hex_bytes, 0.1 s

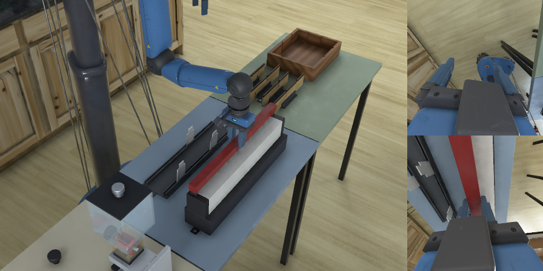R 112 1021 1155, 0 100 0, 82 0 -58, 27. L -14 1000 2086, 0 100 0, 41 0 -91, 94. Base. Camera 1202, 0 65 76, 100 0 0

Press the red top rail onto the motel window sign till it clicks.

80080180D800800800FFF800800800800800800000800800800
